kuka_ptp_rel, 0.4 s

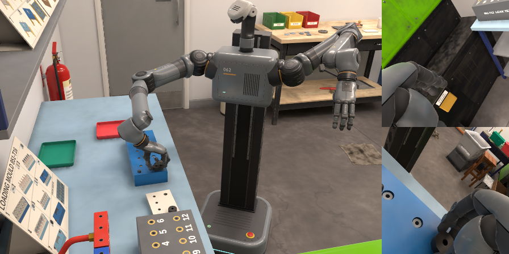R joints 61 58 -57 75 117 -95 -101, 561 -255 76, 1 0 -100, -64 77 -1, 27, tips 17 25 124, 26 69 125, 6 68 125, -13 40 66. L joints 62 142 -51 138 112 -50 28, 424 405 330, -1 0 -100, -100 -7 1, 96, tips 17 13 122, 29 -106 123, 6 -107 125, -18 -107 121. Torso joints 640. Base. Camera 1756 254 928, -85 -26 -46, -29 96 1

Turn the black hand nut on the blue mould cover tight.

R: PTP_REL {A1 -2.50, A2 3.91, A3 0.98, A4 4.34, A5 1.53, A6 7.45, A7 8.73}
R: GRIP(10.5)
R: SET_thumb({thumb_x 1.0, thumb_y 7.6, thumb_z -2.2})
R: SET_index({index_x -0.3, index_y -2.2, index_z -0.7})
R: SET_middle({middle_x 0.0, middle_y -2.7, middle_z -1.4})
R: SET_ring({ring_x 0.1, ring_y -0.1, ring_z -1.4})
L: PTP_REL {A1 -0.11, A2 0.12, A3 -0.19, A4 0.27, A5 -0.23, A6 0.35, A7 0.13}
SET_torso({t1 2.0})
